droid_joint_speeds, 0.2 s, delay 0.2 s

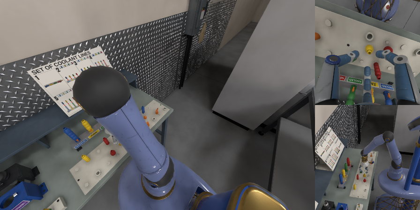R joints -21 15 -25 132 10 35 -89, 383 -13 86, -1 -1 -100, 22 98 -1, 47, tips 0 -31 147, 27 16 146, -27 16 146. Torso joints 531. Base. Camera -9 91 730, 43 -52 -74, -77 -64 0

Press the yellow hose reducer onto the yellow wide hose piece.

[-0.01, 0.00, 0.00, 0.00, 0.00, 0.00, 0.01, 0.67, 0.000, 0.000, 0.000, 0.000, 0.000, 0.000, 0.000, 0.000, 0.000, 0.000, 0.000, 0.000, 0.00]
